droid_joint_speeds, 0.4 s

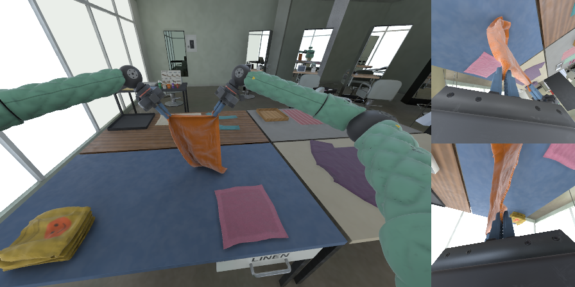R joints 91 41 -76 94 -66 77 -69, 831 -89 1204, -3 58 -82, -86 -44 -28, 3. L joints 101 46 -90 94 121 -71 82, 832 141 1203, -1 -56 -83, 59 -67 45, 7. Torso joints 696. Base. Head -7 33. Camera 154 -11 1475, 83 -10 -55, -12 -99 0

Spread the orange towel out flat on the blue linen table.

[0.09, -0.07, 0.06, 0.02, -0.05, 0.01, -0.08, 1.00, 0.14, 0.07, -0.03, -0.04, 0.14, -0.08, 0.38, 0.94, -0.002, 0.000, 0.000, 0.000, 0.00, 0.00]
